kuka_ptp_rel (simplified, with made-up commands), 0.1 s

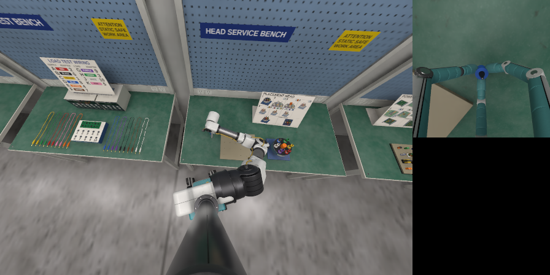R joints 30 40 -52 114 47 -98 70, 473 -187 46, 0 0 -100, 97 -26 0, 12, tips 0 -13 199, 12 7 199, -10 6 199. Torso joints 480. Base. Camera 31 -21 1179, 35 -9 -93, -26 -96 0

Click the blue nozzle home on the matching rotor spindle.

PTP_REL {A1 -1.60, A2 3.44, A3 1.92, A4 2.10, A5 1.53, A6 0.80, A7 -0.88}
GRIP(0.0)
